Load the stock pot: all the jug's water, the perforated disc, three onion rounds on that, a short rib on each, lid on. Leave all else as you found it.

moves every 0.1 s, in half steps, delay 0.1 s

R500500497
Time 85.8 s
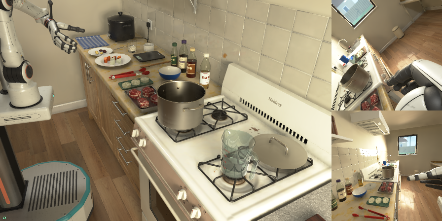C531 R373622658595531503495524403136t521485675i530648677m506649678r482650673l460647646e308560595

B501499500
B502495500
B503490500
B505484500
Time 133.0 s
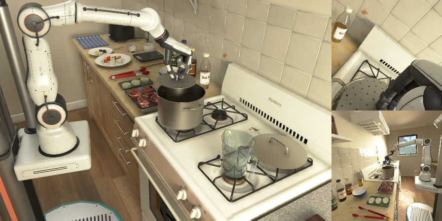C531 R514632547503600493593499538008t521546676i534577679m508574677r485561579l469560572e388560497

R496500477498504501500
hold
hold
R499500498497500500500
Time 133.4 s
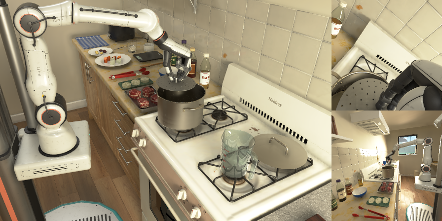C531 R514633543503600493594500535008t521546676i534577679m508574677r485561579l469560572e385560496

hold
Ri497487494m500496498r500501500
R499496498
hold
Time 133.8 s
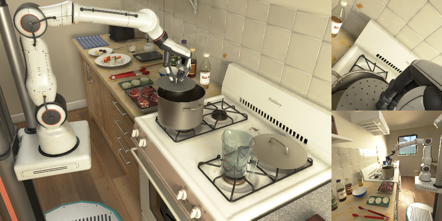C531 R514633543503600492594500535008t521546676i534577679m508574677r485561579l469560572e386560496

R508502504
R523514512
R533530517
R528548515
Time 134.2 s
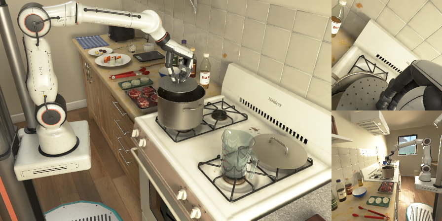C531 R516634544503600492594500535008t521546676i534577678m508574677r486561579l469560572e389560497

R516562507
R504568502
R499572498
R497572497
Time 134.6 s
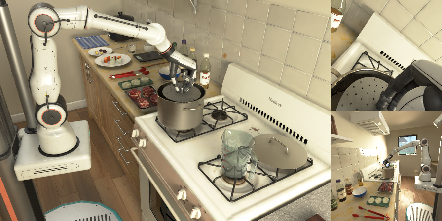C531 R521649546503600492594501535008t521546676i534577678m508574677r486561579l469560572e395561500

R497574497
R496572498
R496572498
R499570498
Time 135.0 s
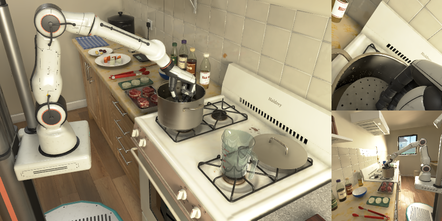C531 R521666546503600492593500535008t521546676i534577678m508574677r486561579l469560572e400561501

R499562498
R499546498
R499526498
R496510498
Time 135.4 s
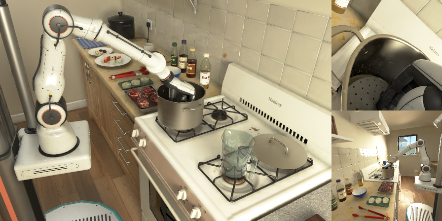C531 R521679547503600492593500536008t521546676i534577678m508574677r486561579l469560572e406563503

hold
hold
hold
hold
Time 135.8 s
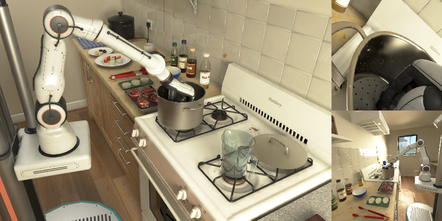C531 R521680546503600492593500536008t521546676i534577678m508574677r486561579l469560572e406563504

hold
R499502498
R500506497
R499508498
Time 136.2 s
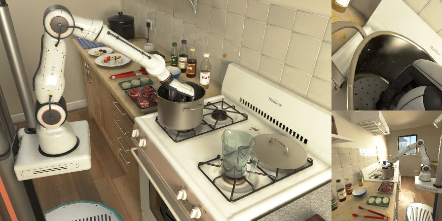C531 R521681546503600492593500536008t521546676i534577678m508574677r486561579l469560572e406563504

R499506498m500497498
R497508497
R497508497
R499496498
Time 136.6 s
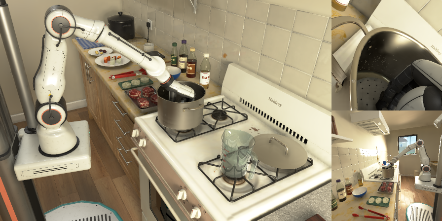C531 R521682546503600492593500536008t521546676i534577678m508574677r486561579l469560572e407563504

hold
hold
hold
hold
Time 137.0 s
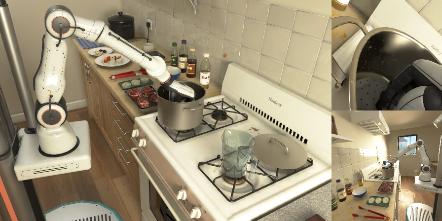C531 R521682546503600492593500536008t521546676i534577678m508574677r486561579l469560572e407563504

hold
R496498498t501509498i499493498m500499500
Rt501500500i500499500m500499500
R499498498t500499500i500501500m500501500
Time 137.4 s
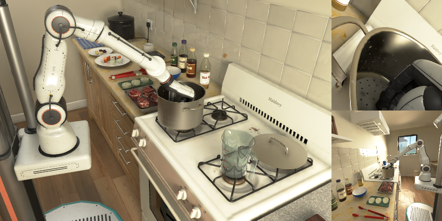C531 R521682546503600492593500536009t521546676i534577679m508575677r486561579l469560572e407563504

Rt500499500i499502500m500502500
Rt500499500m500503500
Rt500498500i500503500m500503500
Rt500492500i501513500m500515500r500498505l501498505
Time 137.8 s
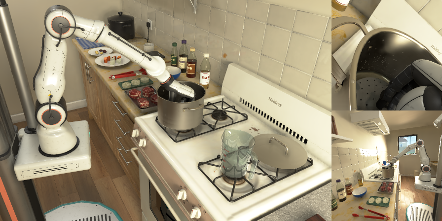C531 R521682546503600492593500536014t521544677i534580679m508577677r486561579l469560572e407563504

Rt501488500i499513498m500518501
Rt501492500i500516499r500497509l501497508
Rt500499500i499509499m501506500r500499506l500499505
Rt500503500i500503501r500500505l500500504
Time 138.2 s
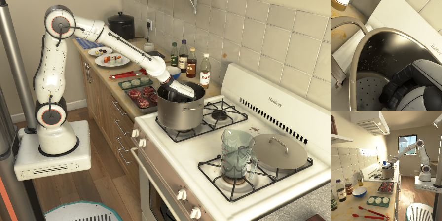C531 R521682546503600492593500536039t521533677i533594677m508594678r486559586l469557578e407563504

Rt500503500r500500503l501500502
Rm500501500r500500503l501500502
Ri500499500l501500502
R499488498r500499502l500500502
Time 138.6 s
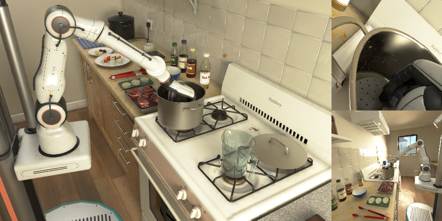C531 R521682546503600492593500536039t521536677i533597678m509596677r486558592l469556582e407563504

R499472498
R499450498r500499501l501499501
R497432500
R497418500
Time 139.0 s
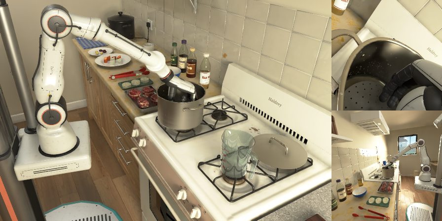C531 R521674546503600492593500535039t521536677i533597678m509596678r486557594l470556584e404562503

R499408498
R499404498501502502500
R499404498
R499412498
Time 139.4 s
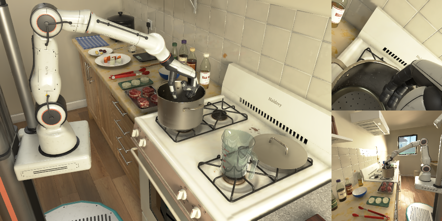C531 R521654546503600493594499535039t521536677i533596678m509596678r486557594l470555584e397561500

R500420497
R500438497
R499454498
R499474498
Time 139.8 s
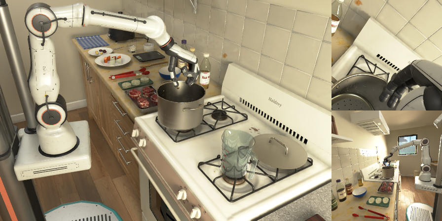C531 R521639546503600493594500534039t521536677i533596678m509596678r486557594l470555584e393560499

R499488498
hold
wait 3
Rt500499500i500502500m500499500
Rt499488502i498515503m499489495
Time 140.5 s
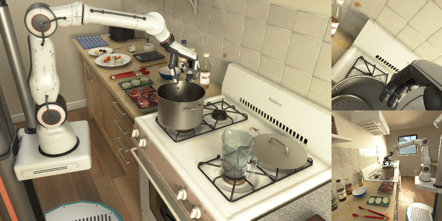C531 R521637546503600492594500535039t521536677i533597678m509596678r486557594l470555584e393560499

Rt500471503i496534503m498470468
Rt500459500i493538500m499468445
Rt501467498i490530496m500484444
Rt500476496i492519495m502496463
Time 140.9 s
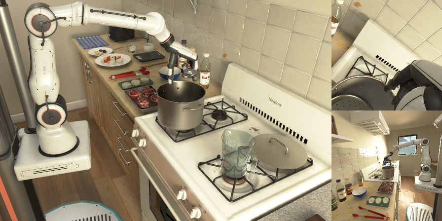C531 R521637546503600492594500534076t521501679i528635680m507563631r486557594l470555584e393560499

hold
hold
hold
Rm500500499
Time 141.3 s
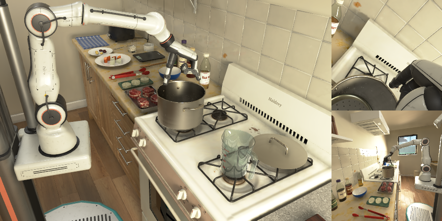C531 R521637546503600492594500534098t521485675i521646677m509562606r486557594l470555584e393560499

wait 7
R497498503t500503501i500499500
R490498519502500496500t500512501i500493501
R481496539506502492500t500517502i500489501
R469496563508504488500t500514500i500492499
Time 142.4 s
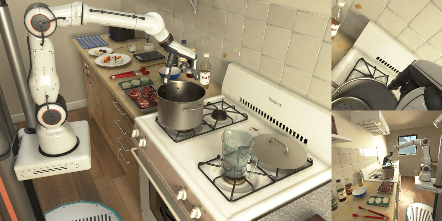C531 R520637549505600494594498534085t521493677i521637679m509562605r486557594l470555584e393560499

R460494583511506485500t500511500i500495498
R453496597513506484500t500511500i500493499
R451498601514506483500t500513500i500489500
R448504603514506483500t500511500i500487500
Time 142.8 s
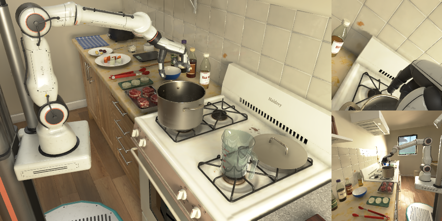C531 R512636569516599501594485530064t521509677i521628678m509562605r486557594l470555584e387560497

R448508603514506483500t500510500i500488500
R447512605516506484500t500498500i500499500
R446518607514506486500t500503500i500496500m500500498r500500498l500500499
R444530607514506488500t501500500m499500500r500500501l500500501
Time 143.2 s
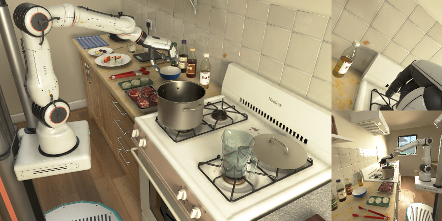C531 R501638593528595510593470523051t521517677i521617678m509562605r486557594l470555584e387560498

R441540607514504488500t500504500i500495500m500500501r500500501l500500501
R443552600512504493500t500504500i500496500r500500501
R444564591510504497500m500500499r500500499l500500499
R443570584508504501500t500501500i500498500m499500500r500500499l501500500
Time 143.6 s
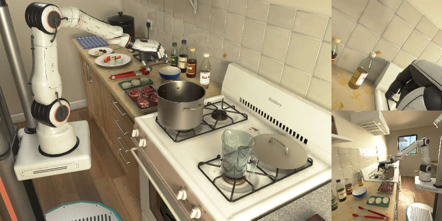C531 R488648617536592516591462516044t521521677i522612678m509562606r486557594l470555585e392561509

R440572581508502504500t500502500i500497500m500500499l501500499
R436566582508502509500t500506499i500493499m500500497r500501497l501501497
R431560583509504514500t500501500i499500500m500500501r500500501l500500501
R427552587510506518500i500502500r500500501l500500501
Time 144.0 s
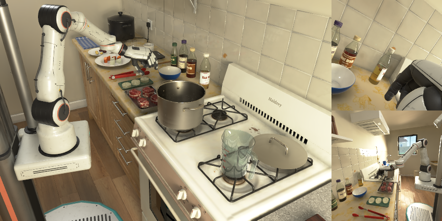C531 R474663636533592520593465511037t521526676i522606677m509562603r486557592l470556583e395566526

R425544588508506522500m500500502
R424536587509506526500i500501500
R423534585510506528500t500499500
R434538574510506528500
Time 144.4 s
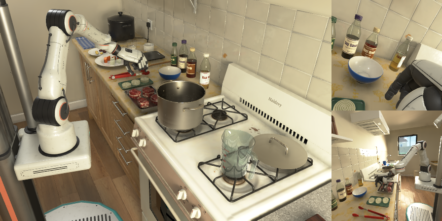C531 R459672654521595524597478505041t521524677i522610678m508562606r486557594l470556584e395573541

R453546553509504526500
R473548530508502522500
R492540509506502516500
R502524499505502509500
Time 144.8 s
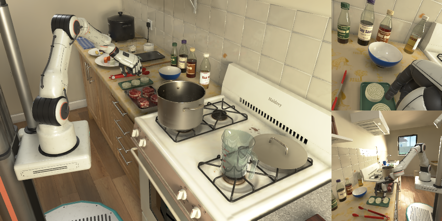C531 R447683667504596529600496499041t521523677i521610678m508562606r486557594l470556584e395580551

hold
hold
hold
hold
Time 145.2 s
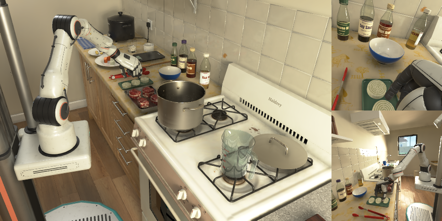C531 R447686668501595531600500498041t521523677i521610678m508562606r486557594l470556584e396581552

hold
hold
R502498496
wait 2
R502500499
R513504497
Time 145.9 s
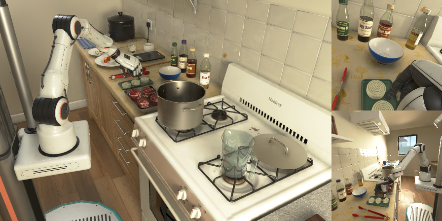C531 R447686667501595531600500498041t521523677i521610678m508562606r486557594l470556584e396581552

R522510495
R523514494
R519518495
R510520497500500500500
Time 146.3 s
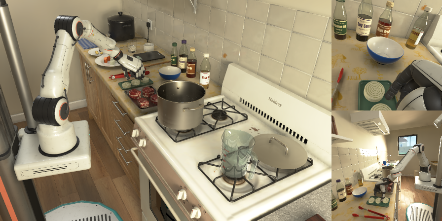C531 R452689667501595531600500499041t521523677i521610678m508562606r486557594l470556584e398582553

R503520497
hold
hold
hold
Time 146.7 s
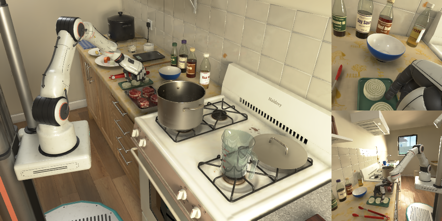C531 R452693667500595531600500499041t521523677i521610678m508562606r486557594l470556584e399583554

R499498498
hold
hold
R499498498
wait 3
R499500498
R499504498
R499508496
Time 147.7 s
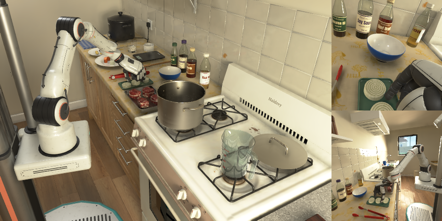C531 R452693667501595531600500499041t521523677i521610678m508562606r486557594l470556584e399583554

R499510496
R500508497
R500508497
R500498497
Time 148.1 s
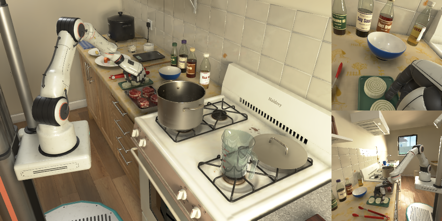C531 R452695667500595531600500499042t521523677i521610678m508562606r486557594l470556584e399584555

hold
hold
R499498498
hold
hold
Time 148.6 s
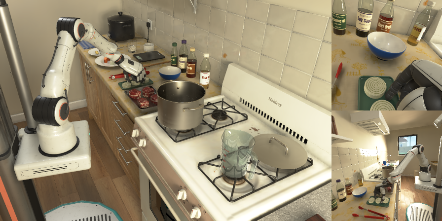C531 R452695667500595531600500499042t521523677i521610678m508562606r486557594l470556584e399584555

Rt500505500i500497500
Rt500510500i500491500
Rt500513500i500488500
Rt500511500i500488500
Rt500504499i501496499
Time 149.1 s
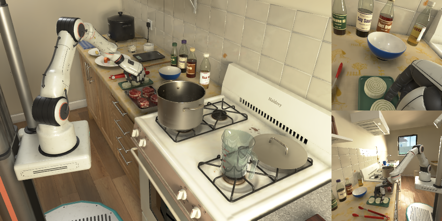C531 R452695667500595531600500499032t522530677i521604678m509561605r486557594l470556584e399584555

Rt500509498i501491498m500500496r500500496l500501497
Rt500510498i501491498l501500496
Rm500500495r500500496l501501496
R500494497m500500495r500500496l501501496
R500476497r500500496
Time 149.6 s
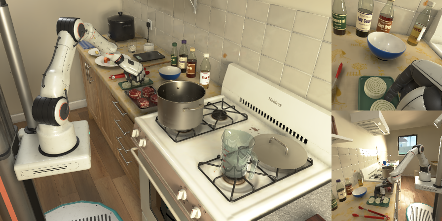C531 R452695667501595531600500499030t522531677i522603678m509561602r486557590l470556581e399584555

R499452498m500500496r500501496l500501497
R499424498500502497500m500500496r500501496l500501497
R502410493499504493500m500500496l500501497
R518404477497510484500m500501497r499501497
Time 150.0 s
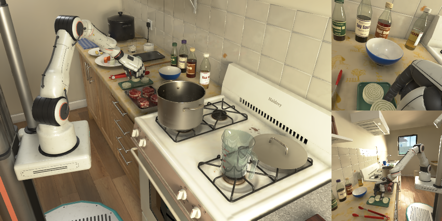C531 R452686667502595531600499498029t521531677i521602678m509562595r486558585l470558576e398581552

R535412458496514477500m500502498r499502498
R557434437497516474500l500500499
R572456421495516473500r500502499
R579468413497516474500
